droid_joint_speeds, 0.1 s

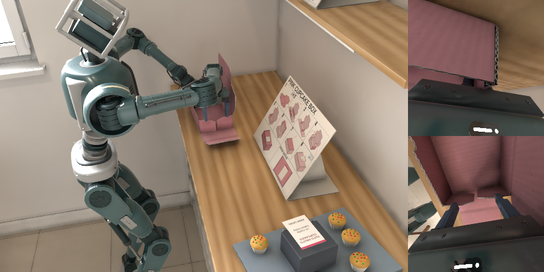R joints 94 8 -103 79 -83 79 -19, 477 15 79, 0 0 -100, 100 -2 0, 84. L joints 89 57 -113 116 -137 55 -104, 500 243 27, 56 -2 -83, 4 100 0, 9. Torso joints 429. Base. Camera 37 -1446 984, 21 81 -55, 95 -29 -7

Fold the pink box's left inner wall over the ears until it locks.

[-0.01, 0.01, 0.00, 0.01, 0.00, -0.01, -0.01, 0.23, -0.14, -0.08, -0.02, -0.10, -0.13, -0.07, 0.08, 0.94, 0.002, 0.000, 0.000, 0.00]
